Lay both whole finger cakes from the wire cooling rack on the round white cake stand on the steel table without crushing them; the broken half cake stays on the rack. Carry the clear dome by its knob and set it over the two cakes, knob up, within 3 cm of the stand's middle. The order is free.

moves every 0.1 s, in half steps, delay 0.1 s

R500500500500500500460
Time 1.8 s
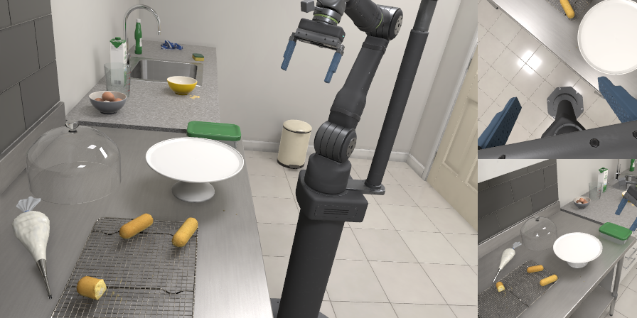C526 R547558493476592469415496553110

R494506497500500500460
R488514490500498500460
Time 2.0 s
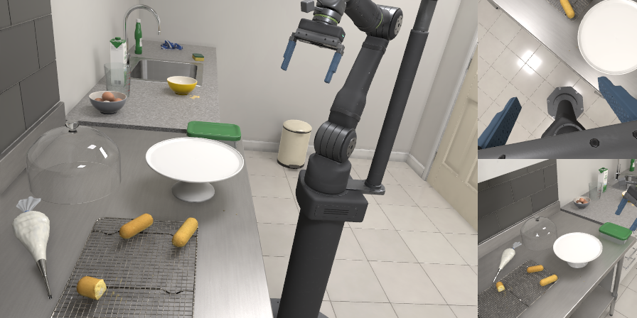C526 R547558493476592469415496553110

R473532479500496498500
R457552466502496498500
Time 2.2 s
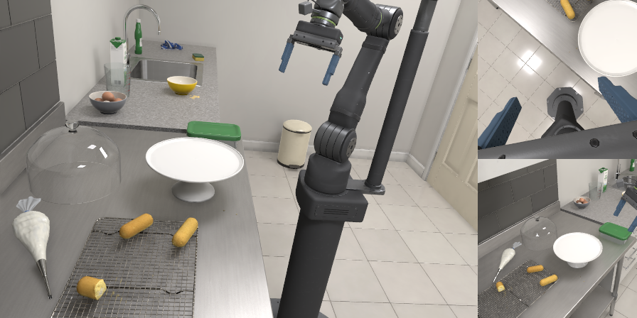C526 R545560492476592469415496552102

R443568456502494498462
R439572453500492498500
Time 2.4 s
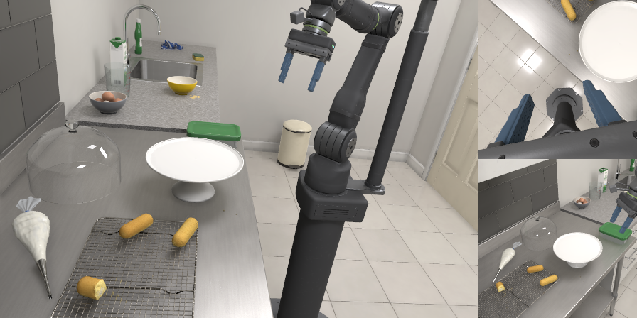C526 R540566488477593470414496551070

R437574453500492498500
R436576450502494498500
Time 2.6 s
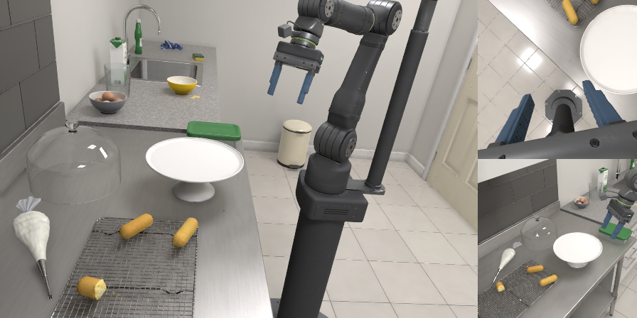C526 R534574483479593469412497548069

R436576450502494498500
R436576450500492498500
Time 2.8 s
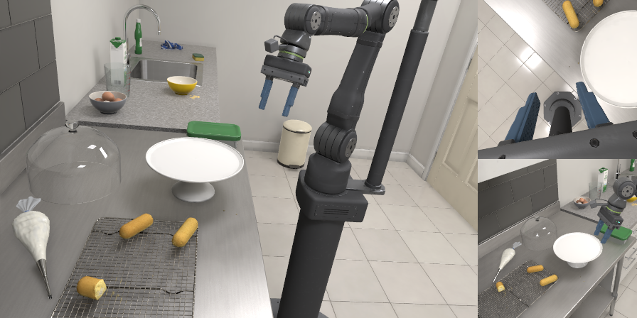C526 R527582478481593470411497546053

R435574452500492498500
R437574453502494500500
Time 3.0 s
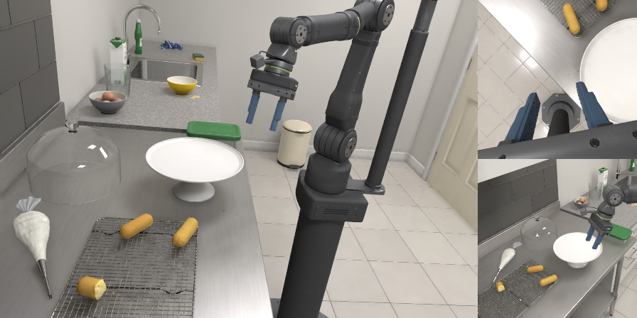C526 R520590472483594469410498543053

R436576450502494500500
R436576450500492498500
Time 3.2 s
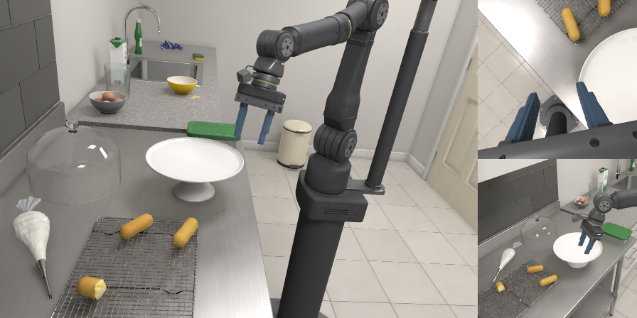C526 R514598467484594470409497541053

R436574450500492498500
R437574451500492498500
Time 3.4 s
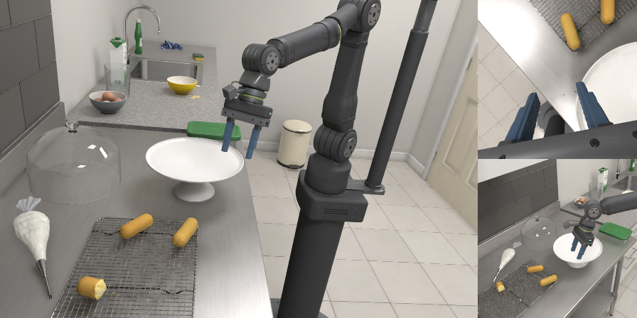C526 R507606462486594470408498539053

R437572453500494498500
R435574452502494498500
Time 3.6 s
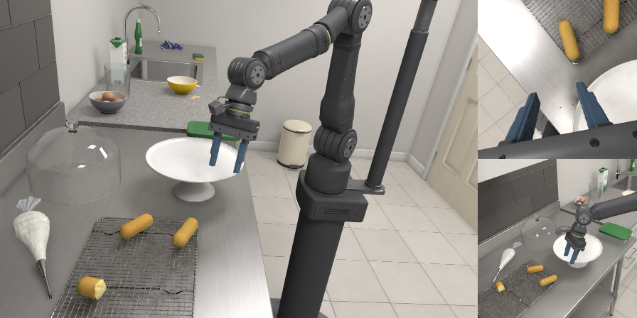C526 R500614457488595470407499536053

R439572453502494498500
R441572453502492498500
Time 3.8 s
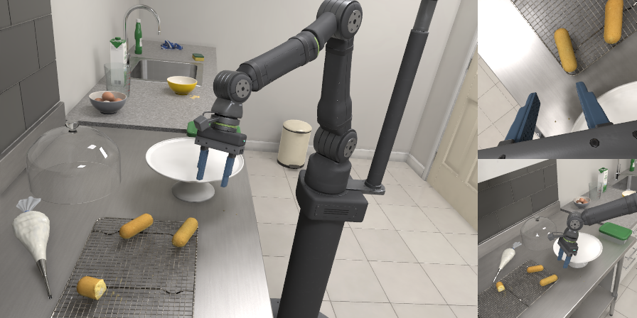C526 R494621452489595471406499534053

R453554466500494500500
R468538476
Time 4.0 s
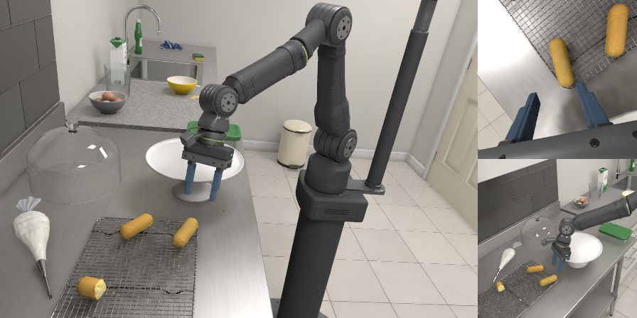C526 R488629447491595471405500531053

R484518487
R495508495500498500500
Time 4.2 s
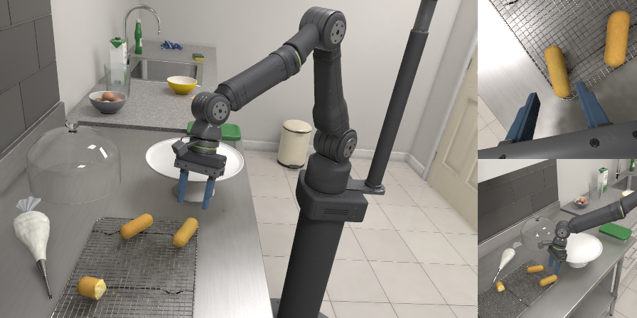C526 R485632445491595471405500531053

hold
R500498500500500500500
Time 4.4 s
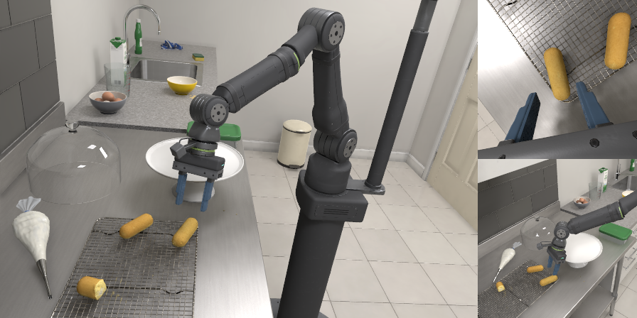C526 R484632445491595471405500530053

hold
R500500500500500500494
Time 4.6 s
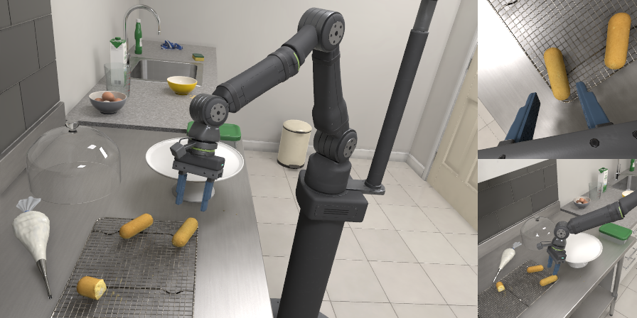C526 R484632445491595471405500530053

R498506498
R497514491
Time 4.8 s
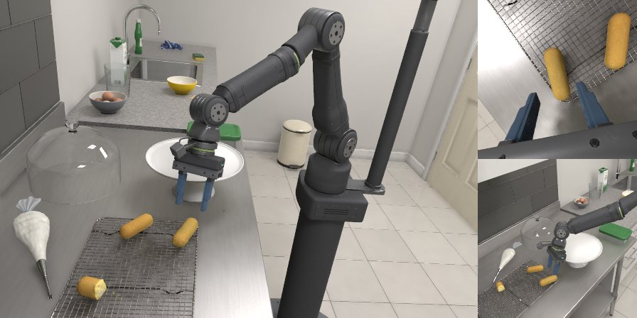C526 R484632445491595471405500530053

R495530481
R490548474500502500500
